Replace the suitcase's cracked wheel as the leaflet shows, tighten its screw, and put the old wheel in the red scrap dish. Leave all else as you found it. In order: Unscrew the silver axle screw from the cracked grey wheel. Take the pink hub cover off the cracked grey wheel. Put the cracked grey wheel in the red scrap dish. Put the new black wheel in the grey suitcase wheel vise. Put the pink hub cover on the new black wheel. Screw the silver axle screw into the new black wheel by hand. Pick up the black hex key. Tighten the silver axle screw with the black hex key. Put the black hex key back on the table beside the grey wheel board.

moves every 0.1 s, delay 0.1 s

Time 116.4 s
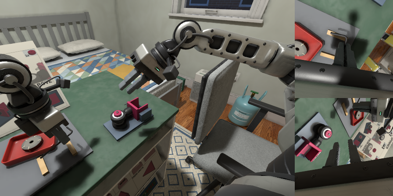C537 R482555331426567491441429461021e592533319 L443579308514599509589492454004e396519243

L527475526503471480500
L527478527501471479500
L528481528500472479500
L529485530498473478500
L529488530497474477500
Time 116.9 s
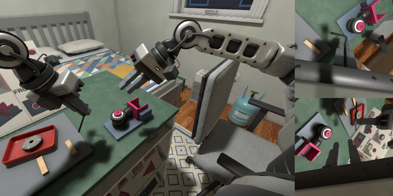C537 R482555331426567491441429461021e592532319 L460566325542586528588454509004e399521248

L528490529496477478500
L525492526496480480500
L520494520496485483500
L513496514497489488500
L507498507499494494500
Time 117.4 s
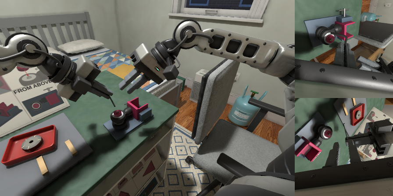C537 R482555331426567491441429461021e592532319 L471562337558572539560430539004e404526253

hold
L500500500
hold
R499501500
R495505499
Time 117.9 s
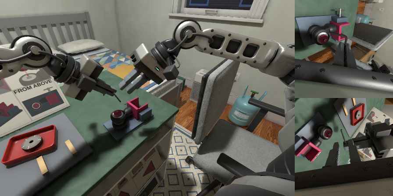C537 R482555331426567491441429461021e592532319 L472562338558571540558429540004e404526253

R489510499500499500500
R484514498
R483515498e487499508
R486513498
R489509499
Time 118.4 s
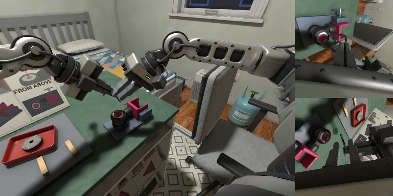C537 R474562330426567490441429460021e586533323 L472562338558571540559429540004e404526253

R494506500500499500500
hold
hold
hold
R501500500500501500478
hold
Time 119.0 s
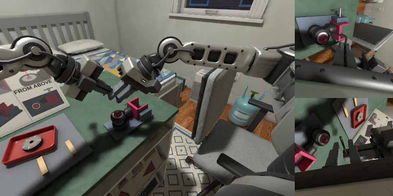C537 R473563330426567490442429460021e585534324 L472562338558571540559429540004e404526253

hold
R500500500
hold
R500500500500500500500
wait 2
L500500500500500500518
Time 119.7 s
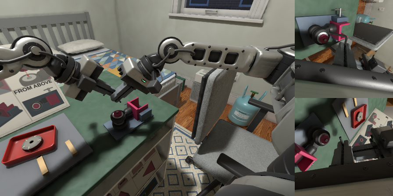C537 R473563330426566490442429459003e585534323 L472562338558571540559429540004e404526253

hold
hold
hold
L498498499
L495494497
L491489494
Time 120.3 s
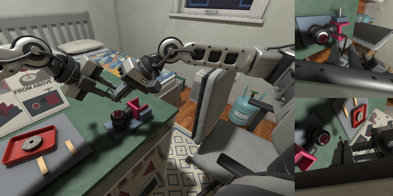C537 R473563330426566490442429460003e585534323 L471561337558571540559429540022e403526253

L488486492499499499500
R501500501503498499500 L488488492496498498500
R503500502507494497500 L491493494492495496500
R506501502511490495500 L494498496489493494511
R508501503515486493500 L495501497487492494500
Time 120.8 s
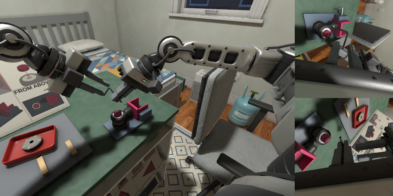C537 R474563330428569491443434451003e584533324 L466556334559571537553430549022e400524249

R509501504517483492500 L497503498487492494500
R510501504517481492500 L499505499487493494500
R510501503517480492500 L499506500487493495500
R510500504516480492500 L499506500487492495500
R510500504515479492500 L499506499487492495500
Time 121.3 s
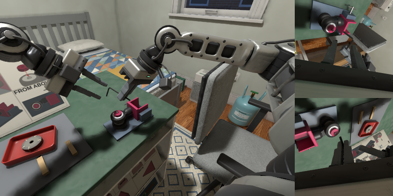C537 R480564332443582493461465415003e581531326 L465559333563573528535441573033e402524251

R509501504514478492500 L499506499486492495500
R508502505513478492500 L500506500487492495500
R507502505512477492500 L501507500487492496500
R506501506511476492500e489494505 L500507500487492496500
R505501506509475493500e488494505 L500507500486492496500
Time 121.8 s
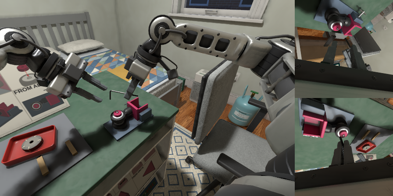C537 R484564335459591492498491400003e576529328 L465562333566573519518460590033e405526254

R503502507507475494500e489498505 L501508500486492496500
R501503508506474495500e485499506 L501509500487492497500
R499504508505474496500e484499506 L502509500487492497500
R497504509504473497500e483500506 L503510500486493497500
R496504510502473498500e482501506 L504512501486493497500
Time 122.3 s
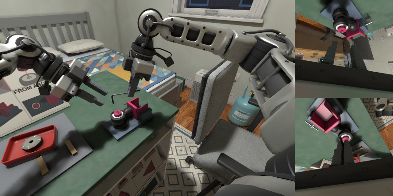C537 R485565339471595487540499409003e568528331 L466566333569572512503481598033e409528257

R494504510500473499500 L506515501486492497500
R493505510499473500500 L509517501489493498500
R492506510499472501500 L512519500494496499500
R492506510499472502500 L513519501497499500500
R491506508499473502500 L512517501499500500500
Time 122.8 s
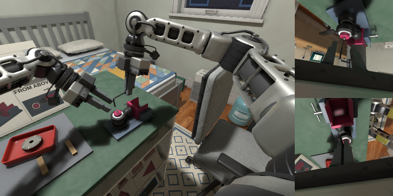C537 R481568344482595474580499441003e556530334 L470575333570571505492500600033e413532261

R491508507499474501500 L510513501
R490508506499476500500 L507510500
R491508504500480500500 L505506500
R493507502500484500500 L502503500
R496504501500490500500
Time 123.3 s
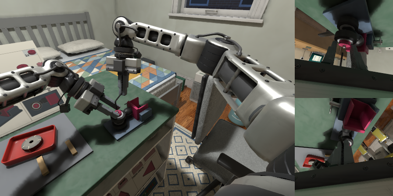C537 R476572347494594466598499480003e543531335 L474581333571571505492500600033e415535262

R498502501
hold
R500500500500500501500
hold
hold
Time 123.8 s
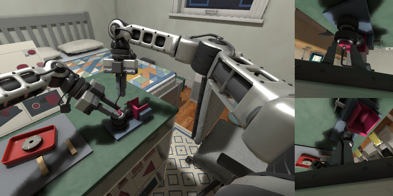C537 R475573348495594466599500486003e542532335 L474581333570571505492500600033e415535262

L500501500
L500504500
L500507500
L500508500
L500509500
